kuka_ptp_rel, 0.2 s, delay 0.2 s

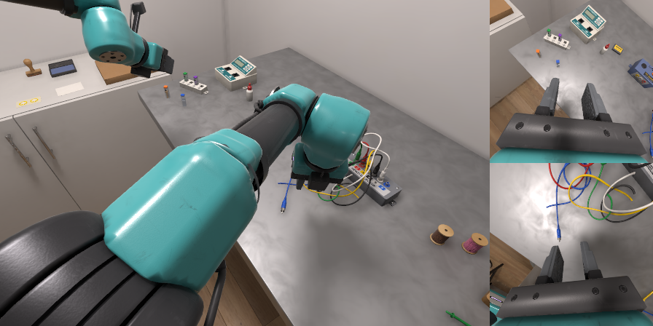R joints -18 58 56 -12 60 158, 812 -39 123, 16 21 -96, 70 -72 -4, 32. L joints 8 27 83 110 -32 65, 727 428 231, 65 41 -64, 53 -85 0, 40. Camera 466 -251 567, 44 55 -72, 78 -63 0

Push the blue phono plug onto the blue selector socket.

R: PTP_REL {A1 -0.95, A2 5.86, A3 -7.19, A4 -2.66, A5 8.18, A6 2.71}
